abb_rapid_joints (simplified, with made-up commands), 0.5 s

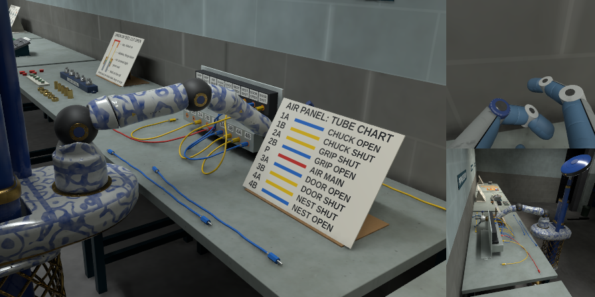R joints 13 74 6 52 -1 -34 116, 913 -160 120, 98 -18 -3, -18 -85 -50, 87, tips 0 28 102, 17 9 146, -92 53 131. Torso joints 522. Base. Camera -311 -1139 609, 56 75 -36, 80 -60 2
MoveAbsJ [13.2,74.0,6.0,52.2,-1.5,-34.2,115.6], v10, fine, tool0;
g_MoveTo 86.6;
Set_thumb [0.0,28.4,102.0];
Set_index [17.0,9.1,146.3];
Set_middle [-92.3,52.8,131.2];
Set_torso [521.9];
Set_base [0.0,0.0,0.0];

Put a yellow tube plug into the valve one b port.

MoveAbsJ [11.4,63.4,2.2,70.7,7.9,-36.5,106.5], v150, fine, tool0;
g_MoveTo 90.3;
Set_thumb [0.0,27.4,99.3];
Set_index [16.9,9.1,146.3];
Set_middle [-97.5,56.7,126.7];
